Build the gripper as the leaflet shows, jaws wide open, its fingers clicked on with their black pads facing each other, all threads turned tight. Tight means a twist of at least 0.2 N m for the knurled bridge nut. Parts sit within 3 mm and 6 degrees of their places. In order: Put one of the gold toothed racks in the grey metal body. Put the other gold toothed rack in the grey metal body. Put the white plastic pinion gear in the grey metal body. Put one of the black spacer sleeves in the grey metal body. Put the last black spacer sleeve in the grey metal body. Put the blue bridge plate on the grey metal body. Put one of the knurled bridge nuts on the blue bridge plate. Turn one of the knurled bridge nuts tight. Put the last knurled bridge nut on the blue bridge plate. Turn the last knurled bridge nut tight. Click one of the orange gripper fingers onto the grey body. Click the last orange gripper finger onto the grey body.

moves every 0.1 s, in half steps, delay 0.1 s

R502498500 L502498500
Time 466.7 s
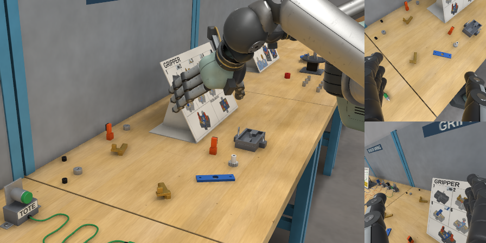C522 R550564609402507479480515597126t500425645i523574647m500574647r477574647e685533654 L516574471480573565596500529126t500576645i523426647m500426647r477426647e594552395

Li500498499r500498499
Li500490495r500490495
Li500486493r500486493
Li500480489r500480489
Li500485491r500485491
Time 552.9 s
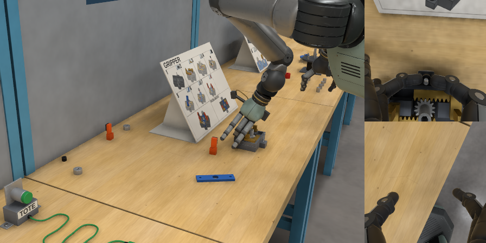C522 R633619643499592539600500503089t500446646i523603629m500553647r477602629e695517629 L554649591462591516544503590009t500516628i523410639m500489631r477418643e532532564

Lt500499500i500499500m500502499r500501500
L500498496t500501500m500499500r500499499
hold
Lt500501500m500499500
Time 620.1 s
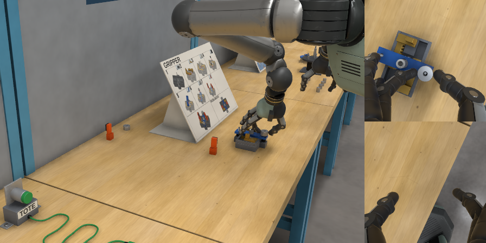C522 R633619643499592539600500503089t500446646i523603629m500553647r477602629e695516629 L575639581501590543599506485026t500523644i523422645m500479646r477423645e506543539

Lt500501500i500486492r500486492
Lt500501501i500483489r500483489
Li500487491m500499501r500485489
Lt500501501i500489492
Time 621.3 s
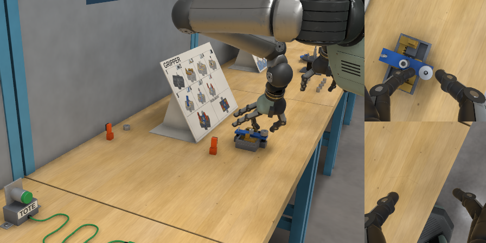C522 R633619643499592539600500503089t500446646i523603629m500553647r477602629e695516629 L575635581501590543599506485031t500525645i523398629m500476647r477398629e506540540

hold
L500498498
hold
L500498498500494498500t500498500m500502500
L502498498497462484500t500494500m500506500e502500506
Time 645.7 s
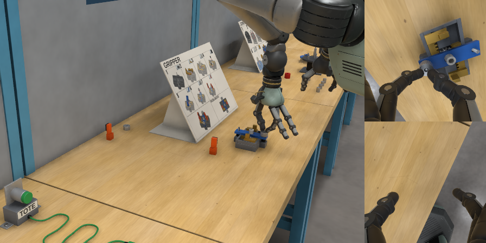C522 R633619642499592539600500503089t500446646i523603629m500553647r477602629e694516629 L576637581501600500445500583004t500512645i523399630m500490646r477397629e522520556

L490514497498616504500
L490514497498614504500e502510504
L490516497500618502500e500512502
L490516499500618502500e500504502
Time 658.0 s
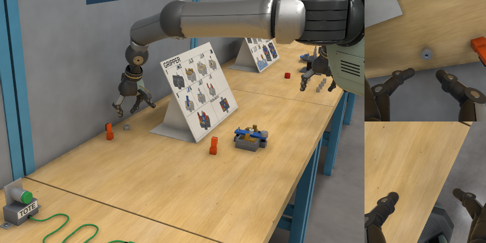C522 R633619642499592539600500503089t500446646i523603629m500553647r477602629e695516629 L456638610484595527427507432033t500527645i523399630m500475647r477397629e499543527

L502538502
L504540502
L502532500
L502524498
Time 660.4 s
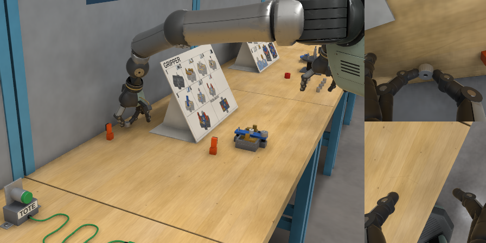C522 R633619642499592539600500503089t500446646i523603629m500553647r477602629e695516629 L456647610483595527427506431019t500520644i523420644m500483646r477412641e501549530

Li500503501
hold
L504496498
L504486498
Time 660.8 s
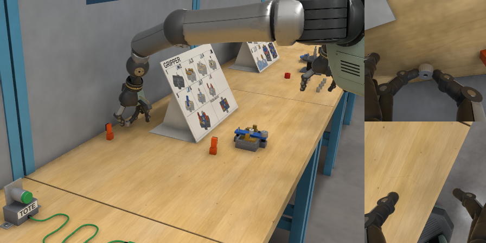C522 R633619643499592539600500503089t500446646i523603629m500553647r477602629e695516629 L456647610483595527427506431019t500520644i523422645m500483646r477412641e501548530

L501470492
L490446463502494500500
L478426432502486500500
L468424404500482500500t500489496m500516493e463452416
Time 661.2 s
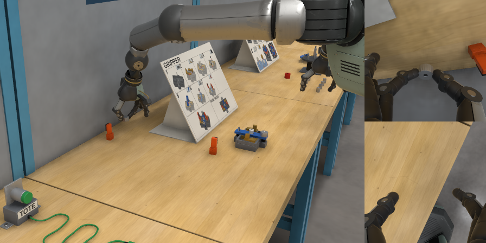C522 R633619643499592539600500503089t500446646i523603629m500553647r477602629e695516630 L453636603481594526431506428019t500520644i523422645m500483646r477413641e496542519

L469430394500482500500t500486495m500520492
L481438387500480500500t500484494m500523490
L501444384500480500500t500482492m500526487
L539460390500484500500t500480491m500530485
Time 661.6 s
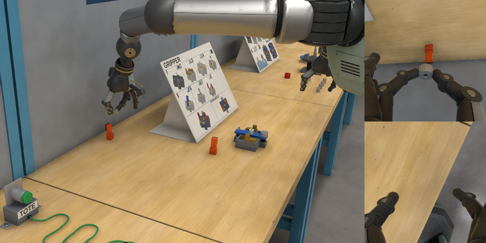C522 R633619642499592539600500503089t500446646i523603629m500553647r477602629e695516629 L448623579476594524442506419018t500519644i523422645m500483646r477413641e490535495

L574478402500490500500t500478490m500533482
L603494420500494500500
L618506437
L625514450
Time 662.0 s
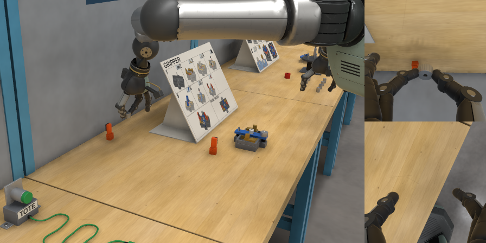C522 R633619642499592539600500503089t500446646i523603629m500553647r477602629e695516629 L465620563475594523446506416018t500519644i523422645m500483646r477413641e491535477

L625514460
L630516476t500481492m500530485
L630516496t500480491m500531484e491500540
L629514520500498500500t500481492m500530485e487498583
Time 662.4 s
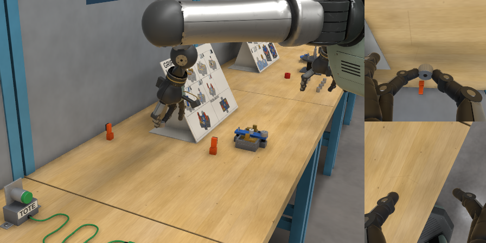C522 R633619642499592539600500503089t500446646i523603629m500553647r477602629e695517630 L495624556475594522446506416018t500519644i523422645m500483646r477413641e492536473

L626514542t500483493i500501501m500526487e486500621
L621516558500498500500t500487495m500522491e496494654
L616514569500498500500t500484493m500525488e513472681
L612510573500496500500t500482492m500528486e536458691
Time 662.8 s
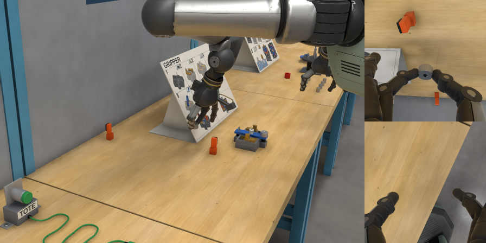C522 R633619643499592539600500503089t500446646i523603629m500553647r477602629e694516630 L521628567474594522448506415018t500519644i523423646m500483646r477413641e491534504

L610510573t500480491m500532483e560454688
L606512569502496500500t500479490i500499499m500533482e576462665
L600512564e587476644
L594512560e583492615
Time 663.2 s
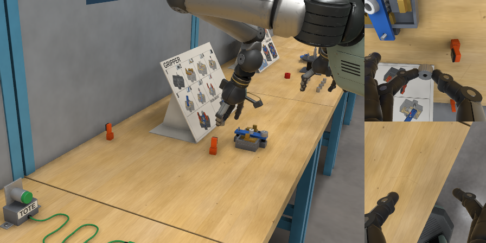C522 R633619643499592539600500503089t500446646i523603629m500553647r477602629e695516630 L544631582473594522450506414017t500519644i523423645m500483646r477413641e507525540

L579514551500498500500t500481492m500530484e573510587
L552518533t500487495i500501501m500523490
L527518516t500492498i500502501m500515494
L510512503i500501501
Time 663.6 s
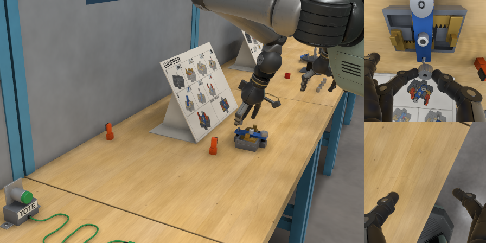C522 R633619643499592539600500503089t500446646i523603629m500553647r477602629e695517629 L556635590473594521451505413018t500519644i523422645m500483646r477413641e518527553

Lt500491497
hold
L500498498
hold
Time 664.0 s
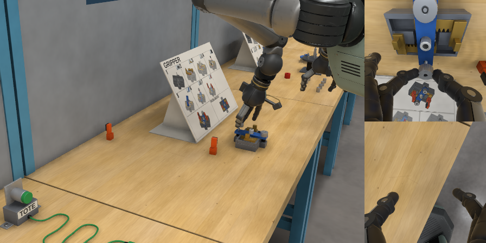C522 R633619643499592539600500503089t500446646i523603629m500553647r477602629e695516629 L556636590473594521451505413019t500520645i523423646m500483646r477413641e519529554

hold
hold
L498498498
hold
hold
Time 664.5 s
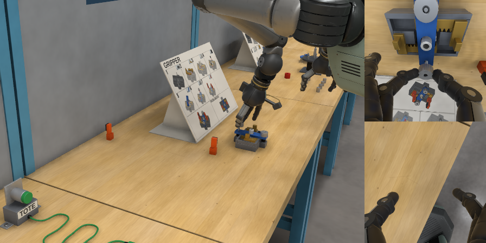C522 R633619643499592539600500503089t500446646i523603629m500553647r477602629e695516629 L556636591473594521451505413019t500520645i523423646m500483646r477413641e519529554

hold
L498500498
L498502500502498500500
L498504500
hold
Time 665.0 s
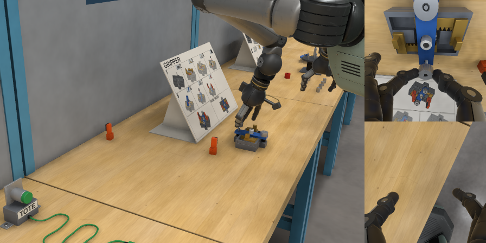C522 R633619643499592539600500503089t500446646i523603629m500553647r477602629e695516629 L556636591473594521451506413019t500520645i523423646m500483646r477413641e518529554

L498502498
hold
hold
hold
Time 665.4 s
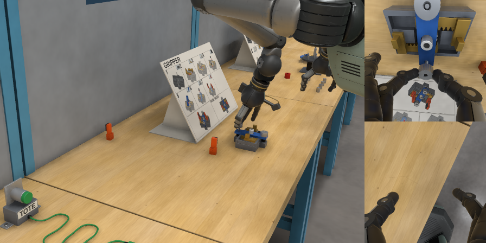C522 R633619643499592539600500503089t500446646i523603629m500553647r477602629e695516629 L556637591473594521452506413019t500520645i523423646m500483646r477413641e518529554

L502498498498502500500
L502498496
L502500496
L500502498
L500504498
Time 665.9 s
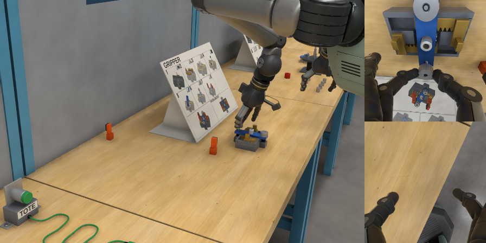C522 R633619643499592539600500503089t500446646i523603629m500553647r477602629e695516629 L556637591473594521451505413019t500520645i523423646m500483646r477413641e519530554

L500504498
L500504498
L500504498
hold
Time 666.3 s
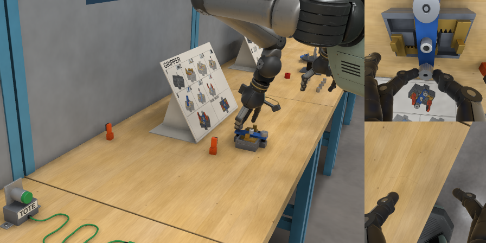C522 R633619643499592539600500503089t500446646i523603629m500553647r477602629e695516629 L556638591473594521451505413019t500520645i523423646m500483646r477413641e519530554

hold
hold
L500502498
L500504498
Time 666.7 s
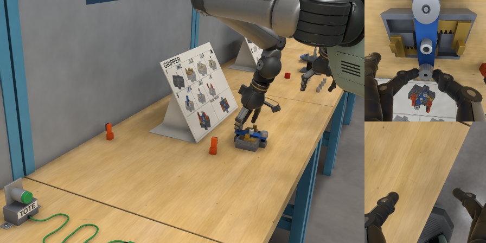C522 R633619643499592539600500503089t500446646i523603629m500553647r477602629e695516629 L556639591473594521451505413019t500520645i523423646m500483646r477413641e519531554

L500506496
L500506498
Lt500489496i500499499m500516494
Lt500486495m500520492
Lt500484494m500523490
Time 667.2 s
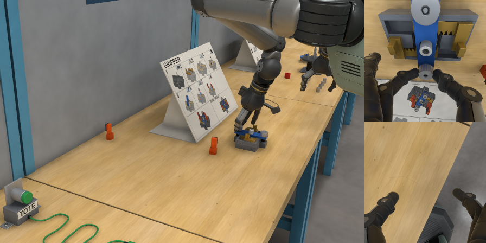C522 R633619643499592539600500503089t500446646i523603629m500553647r477602629e695516629 L556640591473594521451505413018t500520644i523423645m500483646r477413641e519532554

Lt500482492m500526487
Lt500485494m500521491
Lt500495499m500507498
L500500498t500501500m500499500r500499500
Lt500501500
Lt500501500m500499500
Lt500501500
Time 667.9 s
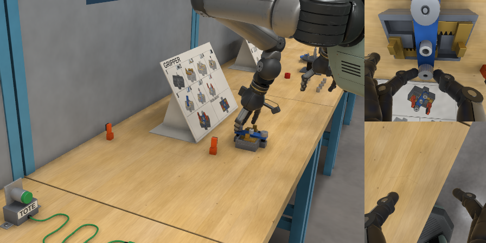C522 R633619643499592539600500503089t500446646i523603629m500553647r477602629e695517629 L556640591473594521451505413022t500521645i523422645m500482646r477413641e519532554

Lt500503500m500497500r500501501
Lt500504500m500496500
Lm500497500r500501501
Lt500502500i500490495m500497500r500494496
Li500486492
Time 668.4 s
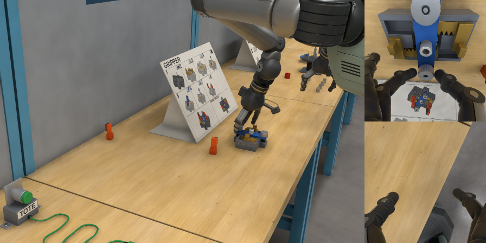C522 R633619643499592539600500503089t500446646i523603629m500553647r477602629e695516629 L556640591473594521451505413028t500525645i523422645m500478646r477413641e519532554

Li500486492r500489491
Li500487491
Li500490493r500493494
Li500492494r500493495
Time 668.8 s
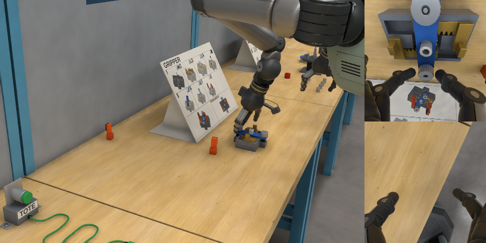C522 R633619643499592539600500503089t500446646i523603629m500553647r477602629e695516629 L556640591473594521451505413031t500525645i523407636m500477646r477406636e519532554

Li500494496
L500496496i500496497r500494494
L500490496
L500482498
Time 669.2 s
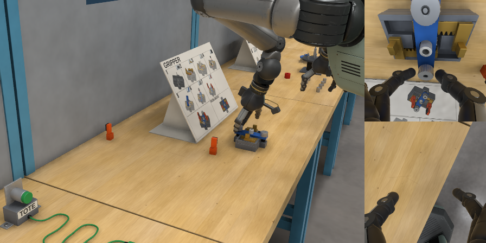C522 R633619643499592539600500503089t500446646i523603629m500553647r477602629e695516629 L556640591473594521451505413031t500525645i523397629m500477646r477400631e519531554

L500476498
L500476498500496498500r500499500
L500484500499470484500
L498494500498444470500e470502470
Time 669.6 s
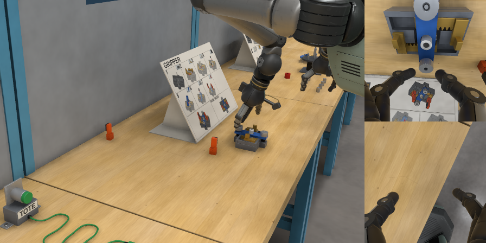C522 R633619643499592539600500503089t500446646i523603629m500553647r477602629e695516629 L556636591473594521452505413031t500525645i523397629m500477646r477397629e518529553

L496498500496432468500
L494498500494428468500
L496500500492430469500
L496498500490434473500
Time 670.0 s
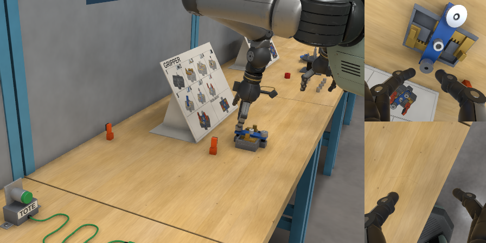C522 R633619643499592539600500503089t500446646i523603629m500553647r477602629e695516629 L555635591491599506506507400031t500525645i523397629m500477646r477397629e510532545

L498498498491458485500
L500498498
L502500498500498500500
L502500498
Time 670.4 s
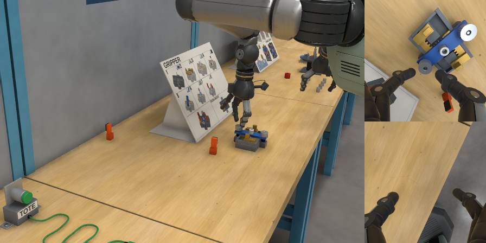C522 R633619643499592539600500503089t500446646i523603629m500553647r477602629e695516629 L555635591500600500531500405031t500525645i523397629m500477646r477397629e509534543

Lt500499500m500501500
L502496498500496500500t500495500m500504500
L502494500500492500500t500492500m500508500
L500496500500494500500t500489500m500510500
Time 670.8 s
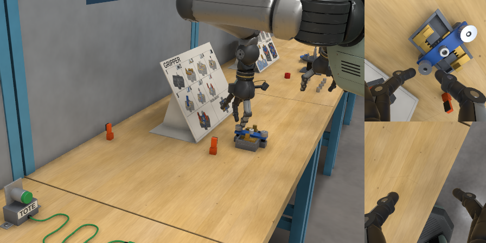C522 R633619643499592539600500503089t500446646i523603629m500553647r477602629e695516629 L555634591500600500533500406027t500523645i523397629m500479646r477397629e509534544

L500498498t500498500m500502500
Lt500491497i500502502m500513495r500502502
Lt500499500i500501500m500501500r500501500
Lt500496500m500502501
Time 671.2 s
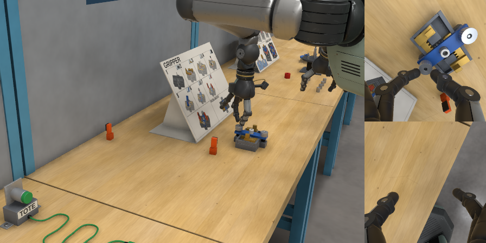C522 R633619643499592539600500503089t500446646i523603629m500553647r477602629e695516629 L555634592500600500535500406013t500517644i523398629m500486645r477398629e509534544

Lt500498501i500499499m500499502r500499499
Lt500498500m500503500
L500500498t500489495i500499499m500517492r500499499
L500512498t500499501i500497497m500501501r500497497e504502506
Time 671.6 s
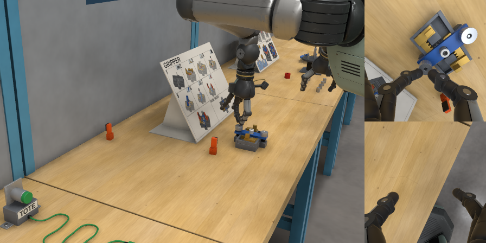C522 R633619643499592539600500503089t500446646i523603629m500553647r477602629e695516629 L555634592500600500535500406005t500513644i523400632m500490646r477400632e509534544

L500522498500508500500t500495499i500498498m500506498r500498498
L500516498500548500500t500503502i500496496m500494503r500496496
L500510498500590500500i500497498m500496502r500497498
L498510500498612500500e505482508
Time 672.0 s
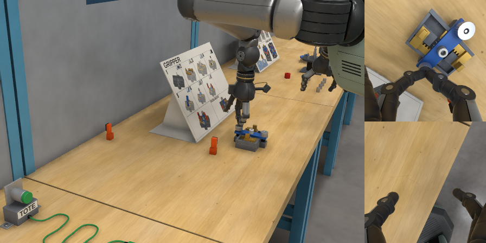C522 R633619642499592539600500503089t500446646i523603629m500553647r477602629e695516630 L556636591500600500512500401000t500509643i523402633m500493645r477402633e509534544

L498510500498616500500t500504503i500496496m500496502r500496496e509478511
L498510500498616500500t500504503m500495502e509478511
L498510500498616500500t500504503i500498498r500498498
L496510500500616500500t500504503m500494502
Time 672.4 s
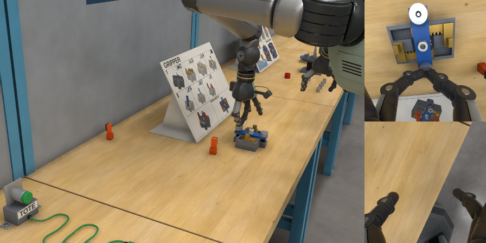C522 R633619642499592539600500503089t500446646i523603629m500553647r477602629e694516630 L556636591500600499425499434001t500511644i523398629m500492645r477398629e512527547

L496510500500616500500t500505503e508484506
L498510500498616500500m500494502e509478509
L498510502498618500500t500506503m500494503e513478511
L500510502498618498500e511480509
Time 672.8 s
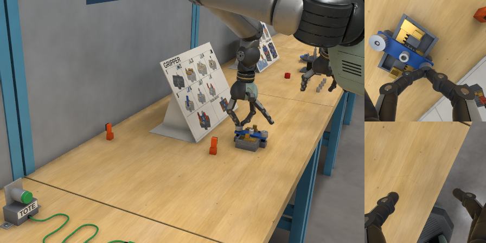C522 R633619642499592539600500503089t500446646i523603629m500553647r477602629e694516630 L556636591499600500400499503001t500510644i523397629m500491646r477397629e513523547

L500510502498618498500t500507503m500494503e508494506
L500510502498618500500e506502506
L502510502498614500500t500508504m500493503e502506504
L502510500498618498500e498508500
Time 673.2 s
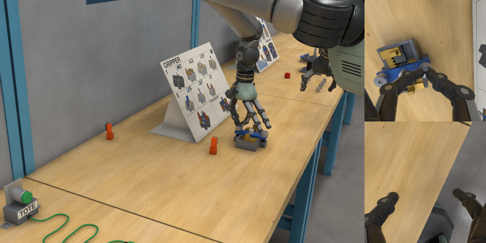C522 R633619642499592539600500503089t500446646i523603629m500553647r477602629e694517630 L555636591499600500438499578002t500510644i523397629m500491646r477397629e515520548

L502510500498618498500t500509504e498508500
L502510498498616500500e502512504
L502512498496616500500t500510504m500493503e504504506
L502512498496616500500t500511503e504510506
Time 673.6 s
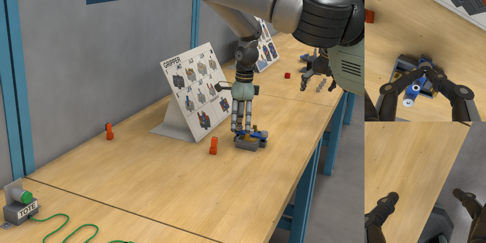C522 R633619642499592539600500503089t500446646i523603629m500553647r477602629e695516630 L555636591500600501519499598002t500509645i523397629m500490646r477397629e514519548

L502512496498618502500e502508504
L502512496498616500500t500512504e502514504
L500510496496616500500t500512504e502508504
L500510496496618500500t500513504e502512504
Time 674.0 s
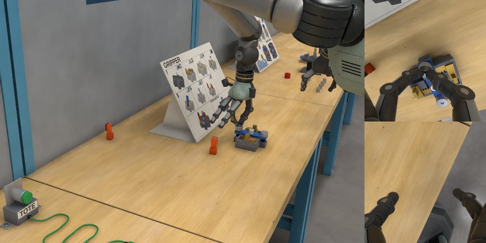C522 R633619643499592539600500503089t500446646i523603629m500553647r477602629e695516630 L555636592500600500592500539003t500511644i523397629m500490647r477397629e514519548

L502512496498616502500e504508506
L502512496498616502500m500493502e511496511
L500512496496608500500e515486513
L500512496498570500500t500512504m500493502
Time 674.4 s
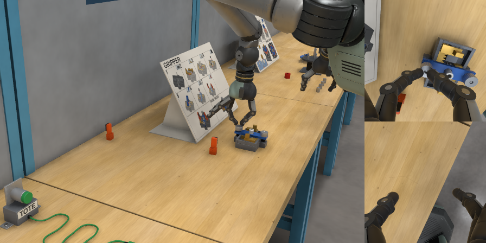C522 R633619642499592539600500503089t500446646i523603629m500553647r477602629e695516630 L555636592500600500591500458009t500512645i523397629m500486648r477397629e516517549

L500510494m500501500
L501500492m500505498
L500490494500492500500
L502488494500452500500t500505502
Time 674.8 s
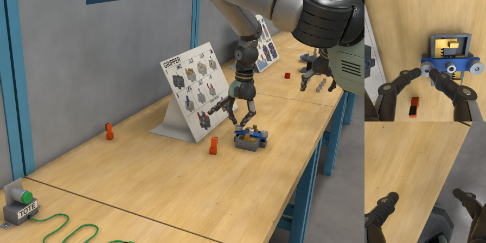C522 R633619643499592539600500503089t500446646i523603629m500553647r477602629e695516630 L555636592500600500586500448014t500518647i523397629m500487648r477397629e516516549

L502490496502410500500t500494498
L500498496502390500500t500491497m500501500
L500500496502386500500
L500500496502384500500e494524498
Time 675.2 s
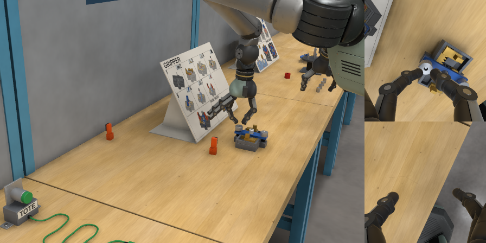C522 R633619643499592539600500503089t500446646i523603629m500553647r477602629e695516629 L555634591500600500599500512009t500516646i523397629m500489647r477397629e514519547

L502500496502384500500
L502498498502384500500
L502500496502386500500
L502500496504386500500
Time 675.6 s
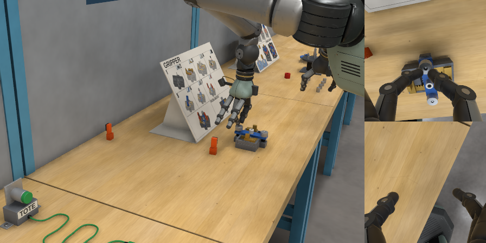C522 R633619643499592539600500503089t500446646i523603629m500553647r477602629e695516629 L555634591500600500556500583006t500513645i523397629m500489647r477397629e511524546

L502500498504384500500e496520498
L502500498502386500500e500506502
L502498498502382500500
L502500498502384500500
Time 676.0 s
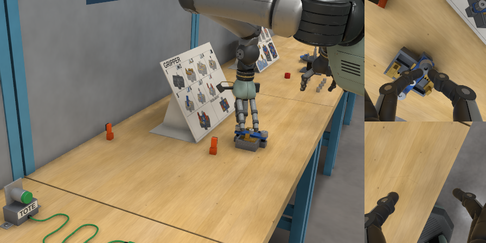C522 R633619643499592539600500503089t500446646i523603629m500553647r477602629e695516630 L556635591500600500462500592006t500513645i523397629m500489647r477397629e510529544

L502500498502386500500e496522498
L500498498502384500500
L502498500502384500500e500512502
L500500500502384500500e502498504
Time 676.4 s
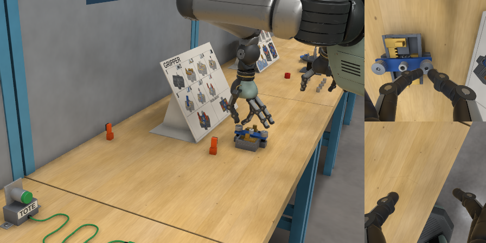C522 R633619643499592539600500503089t500446646i523603629m500553647r477602629e695516629 L556635591500600500409500542006t500513645i523397629m500489647r477397629e509533544

L502500500502384500500
L500498498502384500500e500502500
L500498498502384500500e502494504
L500498498504382500500
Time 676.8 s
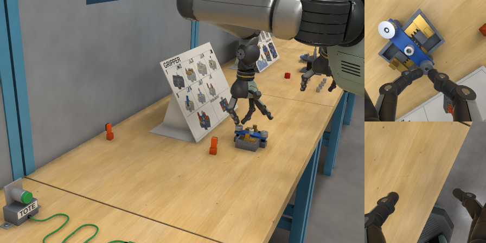C522 R633619643499592539600500503089t500446646i523603629m500553647r477602629e695516629 L556635592500600500409500458006t500513645i523397629m500489647r477397629e509533544

Re496500500 L500500498504384500500e500502502
L498500498502386500500e502494504
L500496500502384500500
L500498498502384500500e498518498
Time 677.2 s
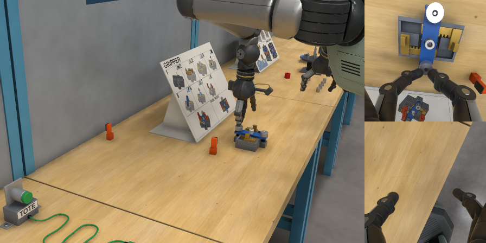C522 R633619643499592539600500503089t500446646i523603629m500553647r477602629e694516630 L556634592500600500483500401006t500513645i523397629m500489647r477397629e509533544

L500502496502390500500
L498498498502432500500
L500500496502476500500
L500498498
